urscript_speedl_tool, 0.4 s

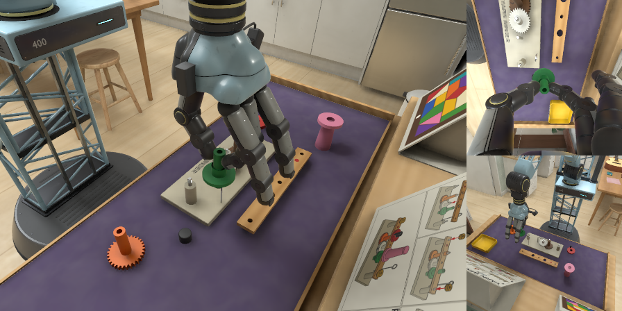R -9 284 335, 2 100 -1, 83 -2 -56, 12, tips 0 -19 175, 30 95 176, 0 17 177, -30 95 177. Camera 1277, 3 65 76, 100 -4 0

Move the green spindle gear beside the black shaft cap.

speedl(in_tool([-0.067, 0.050, 0.183, -0.02, 0.00, 0.00]), a=5)
rq_move(255)
set_thumb([0.000, 0.000, 0.000])
set_index([0.000, 0.000, 0.000])
set_middle([0.000, 0.000, 0.000])
set_ring([0.000, 0.000, 0.000])
